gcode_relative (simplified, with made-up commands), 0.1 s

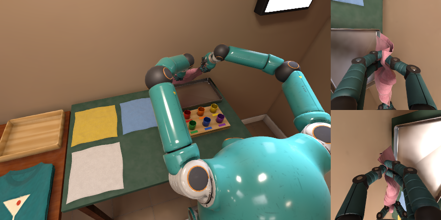R 704 -105 1055, 63 1 -78, -78 -1 -63, 0, tips 0 -7 146, 12 4 148, -12 5 147. L 705 63 1031, 62 -1 -79, 79 -1 62, 0, tips 0 6 143, 12 -7 146, -12 -7 145. Base. Camera -110 345 1685, 64 -16 -75, -26 -97 -1

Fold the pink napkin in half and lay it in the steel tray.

T1 G91 G1 X2.0 Y-2.9 Z-5.1 A0.3 B0.9 C0.0 S0.2
T2 G91 G1 X0.4 Y-1.3 Z-4.1 A0.3 B0.9 C0.0 S0.0
